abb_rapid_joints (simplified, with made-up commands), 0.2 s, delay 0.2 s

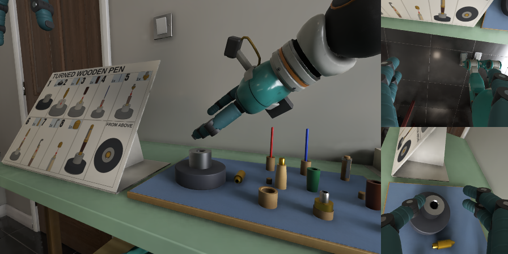R joints 150 42 -126 117 163 23 23, 507 127 908, 39 78 -49, 90 -19 40, 55, tips 0 -37 146, 12 35 147, -12 35 147. L joints 136 113 -71 116 -60 114 -50, 351 390 1056, 0 0 -100, 0 -100 0, 126, tips 0 75 145, 12 -74 147, -12 -74 147. Torso joints 357. Head 22 7. Camera 177 34 940, 92 37 -12, 37 -93 0
T_ROB_R: MoveAbsJ [149.8,42.4,-126.5,117.2,163.4,22.9,23.0], v10, fine, tool0;
T_ROB_R: g_MoveTo 55.3;
T_ROB_R: Set_thumb [0.0,-37.2,145.8];
T_ROB_R: Set_index [11.5,35.2,146.9];
T_ROB_R: Set_middle [-11.5,35.2,147.2];
T_ROB_L: MoveAbsJ [135.6,112.9,-71.2,116.0,-59.8,114.3,-50.1], v10, fine, tool0;
T_ROB_L: g_MoveTo 126.1;
T_ROB_L: Set_thumb [0.0,75.1,145.4];
T_ROB_L: Set_index [11.5,-74.0,146.6];
T_ROB_L: Set_middle [-11.5,-74.0,146.6];
Set_torso [357.0];
Set_head [21.7,6.8];

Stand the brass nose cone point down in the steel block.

T_ROB_R: MoveAbsJ [164.0,33.1,-136.6,109.5,162.9,2.4,40.8], v300, fine, tool0;
T_ROB_R: g_MoveTo 55.8;
T_ROB_R: Set_thumb [0.0,-37.5,145.7];
T_ROB_R: Set_index [11.5,35.6,146.8];
T_ROB_R: Set_middle [-11.5,35.6,147.1];
T_ROB_L: MoveAbsJ [135.6,112.9,-71.0,116.0,-59.8,114.3,-50.1], v10, fine, tool0;
